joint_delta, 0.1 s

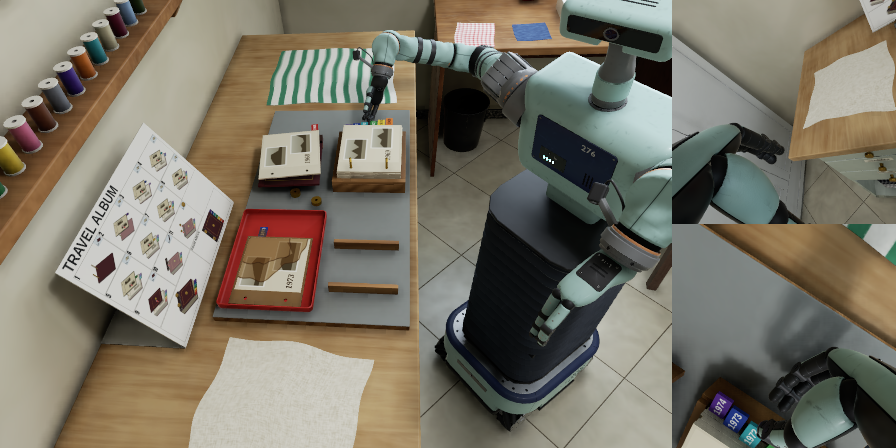R joints -40 47 62 108 -104 102 -91, 242 -546 970, 82 55 -17, -14 -9 -99, 17, tips 13 24 105, 20 54 105, 6 54 106. L joints 103 83 -56 107 123 -109 85, 497 259 1205, 0 0 -100, -100 0 0, 81, tips 13 10 103, 18 -89 104, 3 -90 105. Torso joints 223. Base. Camera 903 391 1798, -32 -58 -75, -82 56 -8

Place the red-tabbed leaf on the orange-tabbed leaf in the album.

R552603442368501505443499t500500500m500500500 L500501500501501499500500
